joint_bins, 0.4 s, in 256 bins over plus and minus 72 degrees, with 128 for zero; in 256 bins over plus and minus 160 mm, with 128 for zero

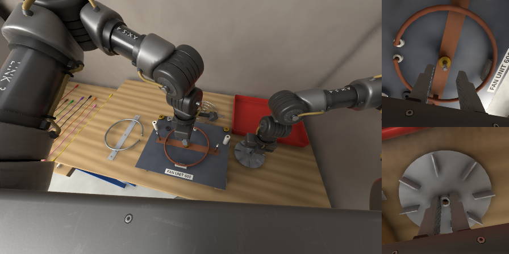R joints 97 39 -120 131 -67 -12 9, 381 -264 24, 0 0 -100, -18 -98 0, 15. L joints 111 3 -104 123 -68 10 110, 373 31 147, 0 0 -100, -98 18 0, 36. Torso joints 748. Base. Head 3 55. Camera 122 2 583, 57 3 -82, 5 -100 0

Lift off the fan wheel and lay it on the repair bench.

126 128 128 127 129 127 126 75 128 128 128 128 128 128 128 84 128 128 128 128 128 128
